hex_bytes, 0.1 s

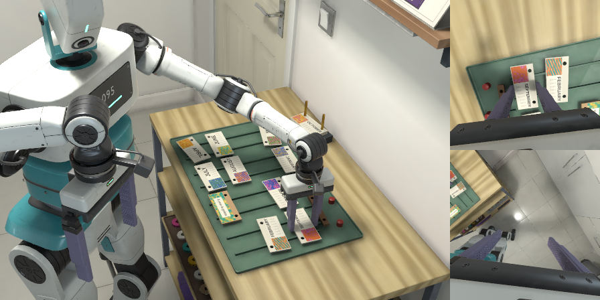R -197 744 693, 0 100 0, -41 0 -91, 128. L 216 1125 1131, 0 100 0, -96 0 -29, 57. Base. Camera 1149, 0 61 79, 100 0 0

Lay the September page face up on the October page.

8008008008008008000008017FE7B580080080097D800800800
